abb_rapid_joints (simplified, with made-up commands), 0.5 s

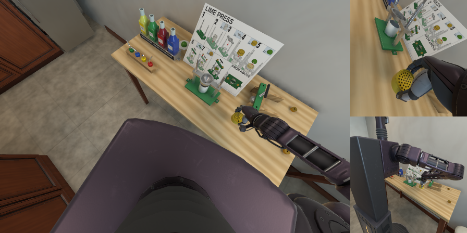R joints 52 66 -90 123 -156 44 -123, 403 -181 83, 0 0 -100, 91 41 0, 53, tips 13 5 104, 20 70 105, 5 70 105, -8 34 50, -18 33 45. Torso joints 769. Base. Camera 97 21 642, 28 15 -95, 45 -89 0
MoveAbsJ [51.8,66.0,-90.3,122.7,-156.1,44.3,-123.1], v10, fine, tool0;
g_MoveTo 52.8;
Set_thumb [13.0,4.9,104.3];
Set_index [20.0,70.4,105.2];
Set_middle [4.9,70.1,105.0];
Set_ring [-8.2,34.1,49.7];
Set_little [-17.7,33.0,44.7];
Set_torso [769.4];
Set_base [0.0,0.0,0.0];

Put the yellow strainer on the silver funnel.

MoveAbsJ [63.0,61.2,-82.5,139.0,-144.1,72.8,-113.0], v300, fine, tool0;
g_MoveTo 37.9;
Set_thumb [13.9,23.0,103.4];
Set_index [19.0,60.0,104.3];
Set_middle [4.9,60.8,102.9];
Set_ring [-8.2,35.1,47.7];
Set_little [-17.8,34.2,43.3];
Set_base [0.1,-0.1,0.0];
